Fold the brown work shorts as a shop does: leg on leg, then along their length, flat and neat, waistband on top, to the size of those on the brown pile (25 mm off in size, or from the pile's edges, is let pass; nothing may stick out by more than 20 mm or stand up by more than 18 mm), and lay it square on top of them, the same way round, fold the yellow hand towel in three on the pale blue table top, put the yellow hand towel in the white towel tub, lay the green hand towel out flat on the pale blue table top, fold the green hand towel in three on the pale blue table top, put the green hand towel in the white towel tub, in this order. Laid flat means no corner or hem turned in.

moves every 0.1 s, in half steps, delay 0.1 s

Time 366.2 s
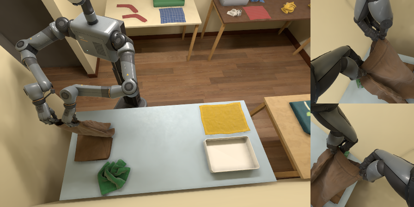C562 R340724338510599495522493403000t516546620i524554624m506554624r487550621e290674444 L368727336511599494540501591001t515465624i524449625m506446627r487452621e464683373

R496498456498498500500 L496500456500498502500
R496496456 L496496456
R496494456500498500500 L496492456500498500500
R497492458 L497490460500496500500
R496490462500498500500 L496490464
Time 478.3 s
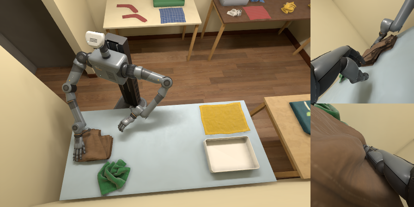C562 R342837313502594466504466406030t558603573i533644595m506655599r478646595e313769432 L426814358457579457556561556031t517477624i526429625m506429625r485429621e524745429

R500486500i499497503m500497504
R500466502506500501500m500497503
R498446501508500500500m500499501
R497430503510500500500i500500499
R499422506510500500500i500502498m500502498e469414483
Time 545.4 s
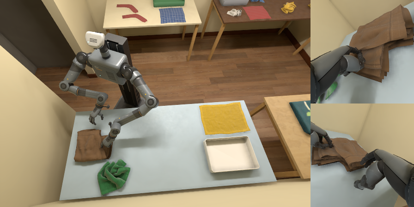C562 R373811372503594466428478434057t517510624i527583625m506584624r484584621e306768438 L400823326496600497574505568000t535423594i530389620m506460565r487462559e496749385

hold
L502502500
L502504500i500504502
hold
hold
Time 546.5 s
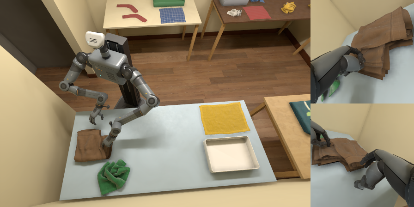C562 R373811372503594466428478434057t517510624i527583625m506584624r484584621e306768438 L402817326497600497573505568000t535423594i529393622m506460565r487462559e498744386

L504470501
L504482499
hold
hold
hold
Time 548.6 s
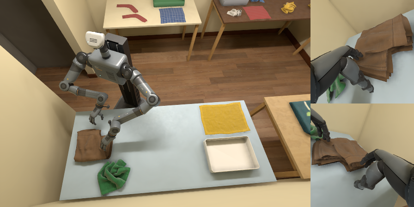C562 R373811372503594466428478434057t517510624i527584625m506584624r484584621e306768438 L401812325497600497575504566095t517509623i529397625m506397625r482397621e497742385

L486494491500506500500t500496500m500504499r500504500
L484494490500506500500t500493501i500504500m500504500r500504500
L482496490500506498500t500494500i500503500m500505500r500504500
L482496490500508498500t500496500i500503500m500506500r500504500
L482496490500508500500t500497500i500503500r500504500
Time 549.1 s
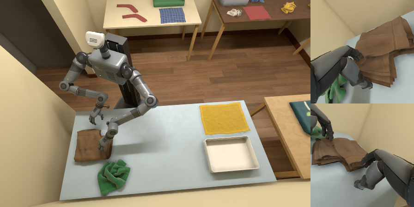C562 R373811372503594466428478434057t517510624i527583625m506584624r484584621e306768438 L396811322498600498579503561081t517501624i528404625m506404625r483403621e493742382

L484494490500506500500t499496500i499508500m500505500r501508500
L484496490500506498500t499496500i500503500m500505500r500504500
L482494490500506498500t500492499i499506499m500505500r501507500
L481494492502508500500t500496500i500503500m500505500
L482496490502508500500t500493500i499507500m500509500r501509500
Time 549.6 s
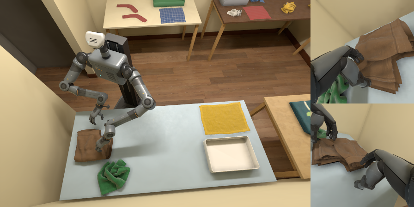C562 R373811372503594466428478434057t517510624i527584625m506584624r484584621e306768438 L392809320498600499583502556065t517493623i527412625m506411624r484412621e488742379

L482496490500506500500m500505500r500505500
L484494490500506500500t500491500i499509500m500505500r500505500
L484494490500506498500t500496500i500504500m500505500r500505500
L484496490500506498500t500493500i500505500m500510500r500505500
L481496492500506500500t500497500i499506500m500505500r500505500
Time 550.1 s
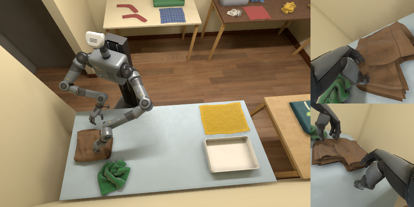C562 R373811372503594466428478434057t517510624i527583625m506584624r484584621e306768438 L387808317499600499586501551047t517485624i526421625m506422625r485421621e483742376

L484494490500506500500t500493500m500505500r500505500
L486496491500506500500t500497500i499506500m500505500r500505500e480492489
L487496493500506500500t500496500i499506500r500505500e485492492
L491496496t500496500m500505500r500506500
L493498496500502500500t500496500i500504500
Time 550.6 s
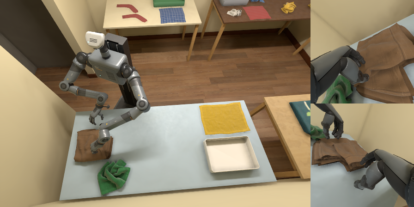C562 R373811372503594466428478434057t517510624i527583625m506584624r484584621e306768438 L383807315499600500589501546032t517479624i526431625m506430625r485429621e479741374

Lt500495500
L498500500t500495499i500504499m500502500
Lt500499500i500500499m500501500r500501500
L500500500t500499500i500499500
hold
hold
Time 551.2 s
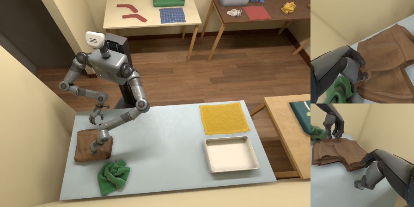C562 R373811372503594466428478434057t517510624i527583625m506584624r484584621e306768438 L383807314499600500589501546025t517474624i525432625m506433624r486432621e478741374

L500506500500502498500
L498512500i500501500
L496520499
L496526499r500501500
L496528499m500501500
L498526500
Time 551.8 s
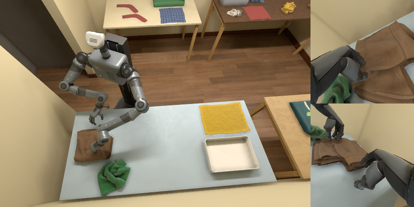C562 R373811372503594466428478434057t517510624i527583625m506584624r484584621e306768438 L382812314500600500589500545024t517474624i525433625m506433624r486433621e476744374

L498522500500500498500
L498516500
L500508500
hold
hold
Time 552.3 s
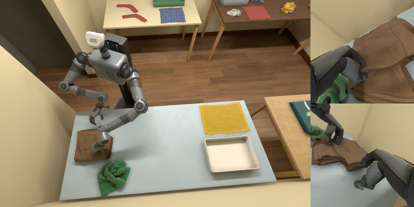C562 R373811372503594466428478434057t517510624i527583625m506584624r484584621e306768438 L382817314501600500589499545024t517474624i525433625m506434624r486433621e475746373

hold
L502502500t500499500i500501500r500503500
L504504501t500495499i500503499m500501500r500505500
L505502503t500498500i500503500m500502500r500502500
L505502503t500496500i500505500m500505500r500505500
L505500503m500505500r500506500
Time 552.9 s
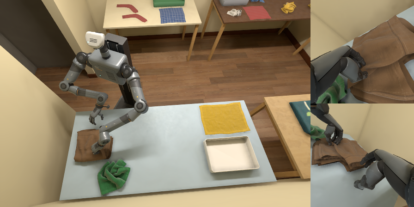C562 R373811372503594466428478434057t517510624i527583625m506584624r484584621e306768438 L383817314501600500589499545019t517471623i525436625m506435624r486437621e476746374

L505500503t500496500i500505500m500505500
L503500503t500496500i500505500m500505500r501506500
Lt500496500i500505500m500505500r501506500
Lt500496500i499506500m500505500r501506500
Lt500496500i499506500m500505500r501506499
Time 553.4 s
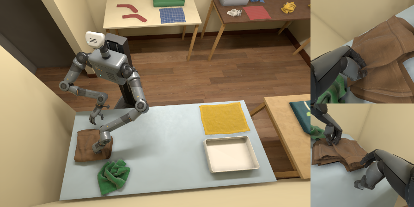C562 R373811372503594466428478434057t517510624i527583625m506584624r484584621e306768438 L383817315501600500589499545006t517466624i524443625m506443625r487446621e477746374

Lt500495500i499507500m500505500r500505499
Lt500495500i499507499m500505500
Lt500494499m500506499r500502500
Lt500496499m500502499
Lt501491497i499507497m500503498
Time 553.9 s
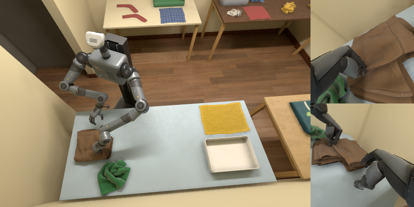C562 R373811372503594466428478434057t517510624i527584625m506584624r484584621e306768438 L383817315501600500589499545000t517464625i524448626m506448626r487452621e477746374

Lt501487496i499509497m500504498
L504500501i499509497
L508500502t501487496
L514498503m500504498
L518498504i499509497
L519498506
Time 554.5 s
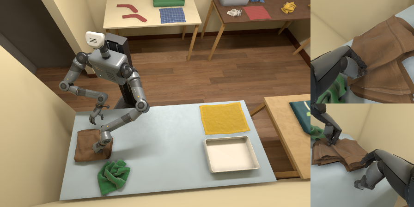C562 R373811372503594466428478434057t517510624i527583625m506584624r484584621e306768438 L385817315501600500589499545000t516464624i524448625m506448625r487453621e479745375

L517498506500502502500
L516498504
L512500503500500500500
L508500502
hold
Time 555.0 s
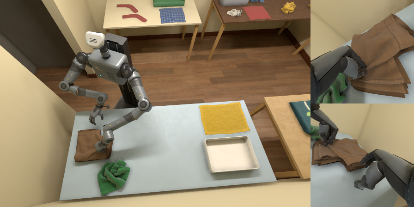C562 R373811372503594466428478434057t517510624i527583625m506584624r484584621e306768438 L389817316500600500590500544000t516464624i524448625m506448625r487452621e482744376

hold
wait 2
L498500500
L496500499
L494500499500498500500
L494498499
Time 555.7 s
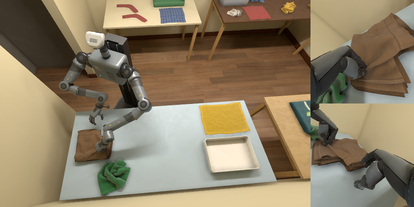C562 R373811372503594466428478434057t517510624i527584625m506584624r484584621e306768438 L389817316500600500590500545000t516464624i524448625m506448625r487452621e481745376

hold
hold
hold
L501498502t501488496i499507497m500503498r500499500
L505496503t501492498i500504499m500501499r500497500
L505494503t501500499i501492501m500493499r499490500
